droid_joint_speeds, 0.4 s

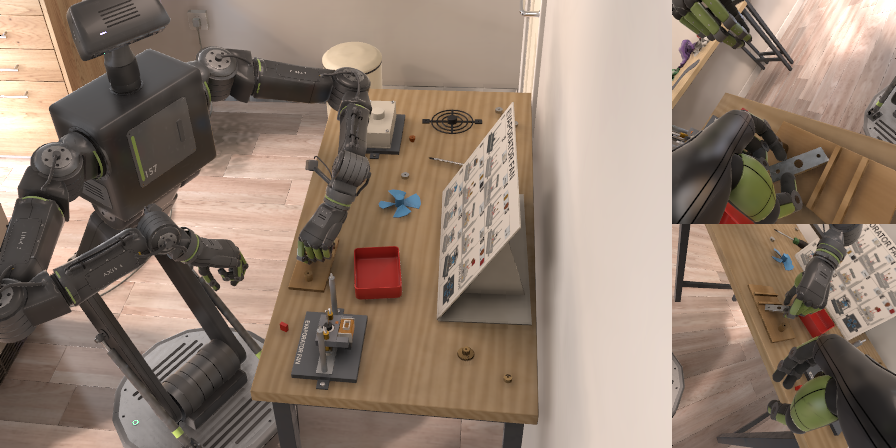R joints 69 58 -72 134 78 -60 6, 341 -104 971, 0 0 -100, 37 93 0, 20, tips 15 29 125, 24 65 125, 6 64 125, -10 40 66, -21 39 60. L joints 63 49 -74 106 98 -62 -47, 402 115 894, 0 0 -100, 9 100 0, 8, tips 18 -28 106, 19 -59 108, 6 -45 62, -10 -43 56, -22 -42 51. Torso joints 437. Base. Camera 1368 -888 2193, -51 56 -65, 78 62 -7

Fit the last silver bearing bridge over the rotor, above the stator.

[0.00, 0.00, 0.00, 0.00, 0.00, 0.00, 0.00, 0.79, 0.000, 0.000, 0.000, 0.000, 0.000, 0.000, 0.000, 0.000, 0.000, 0.000, 0.000, 0.000, 0.000, 0.000, 0.000, 0.07, -0.08, -0.03, -0.15, 0.30, -0.36, -0.69, 1.00, 0.000, 0.000, 0.000, 0.000, 0.000, 0.000, 0.000, 0.000, 0.000, 0.000, 0.000, 0.000, 0.000, 0.000, 0.000, -0.001, 0.000, 0.000, 0.000]
